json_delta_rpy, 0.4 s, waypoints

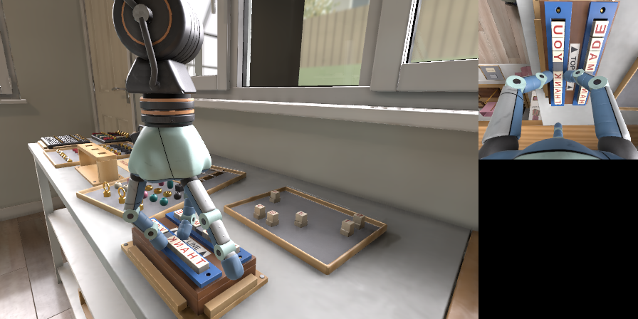R 334 -326 819, 1 0 -100, 86 -51 1, 84, tips 0 -19 146, 16 9 146, -97 56 127. Base. Camera 183 -591 1003, 68 69 -25, 71 -70 2

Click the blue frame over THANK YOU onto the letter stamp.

{"arm": {"position": {"x": -0.2, "y": 0.0, "z": -15.5}, "rotation": {"roll": 0.0, "pitch": 0.1, "yaw": 0.0}, "grip": 0.62, "thumb": {"thumb_x": 0.0, "thumb_y": -3.2, "thumb_z": 3.0}, "index": {"index_x": 2.1, "index_y": 2.1, "index_z": 1.1}, "middle": {"middle_x": -0.4, "middle_y": -0.3, "middle_z": -0.6}}, "base": {"forward": 0.0, "left": -0.1, "turn_left": 0.0}}
